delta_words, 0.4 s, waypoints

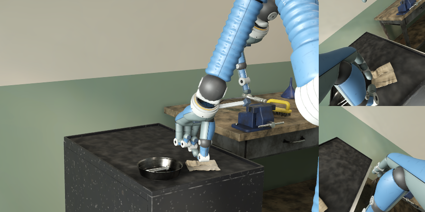R 262 350 1907, 0 100 0, -54 0 84, 154, tips 26 -17 196, 37 167 199, 7 168 200, -22 168 194. L 137 567 1702, -1 100 3, 34 4 -94, 7, tips 30 -51 176, 32 -99 179, 11 -70 120, -18 -64 106. Camera 618, 0 22 97, 100 -2 0

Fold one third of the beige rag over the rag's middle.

R right 0 L right 21 down 29 away 10 tipaway 1 cw 4t500500500i500500500m500500500r500500500
